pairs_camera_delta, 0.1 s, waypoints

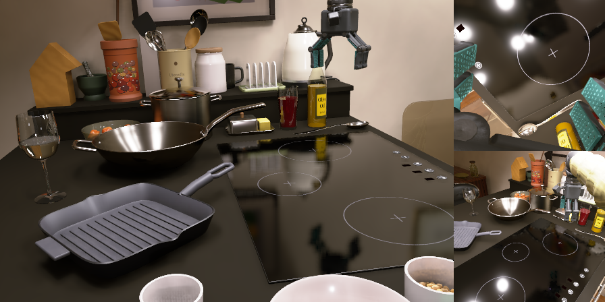R 294 -220 1101, 5 96 29, -74 -16 65, 112. Camera 372, -6 -95 -29

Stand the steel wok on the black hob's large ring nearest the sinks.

position x=-73 y=+5 z=+19 rotation rx=-0.7 ry=+8.1 rz=+4.5
